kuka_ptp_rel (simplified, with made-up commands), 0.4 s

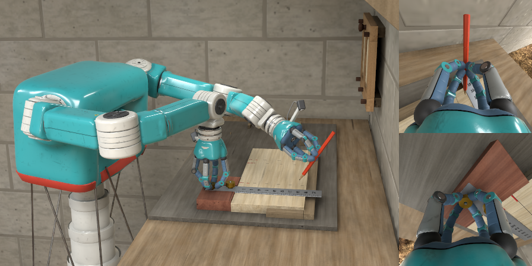R joints 88 47 -70 101 -87 91 -110, 461 -138 53, 0 1 -100, 100 4 0, 17, tips 0 -16 122, 16 0 122, 0 15 122, -15 0 121. L joints 81 19 -58 66 -153 42 23, 712 -52 127, 82 -44 -37, 8 -55 83, 3, tips 0 8 122, 9 0 122, 0 -9 122, -9 0 122. Torso joints 327. Base. Camera 983 -1556 645, -35 89 -29, 93 35 -3

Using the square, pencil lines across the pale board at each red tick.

R: PTP_REL {A1 -0.70, A2 1.86, A3 0.23, A4 0.89, A5 0.04, A6 -0.12, A7 -1.06}
R: GRIP(2.5)
L: PTP_REL {A1 0.30, A2 11.58, A3 1.67, A4 23.89, A5 16.82, A6 25.29, A7 3.13}
L: GRIP(0.0)
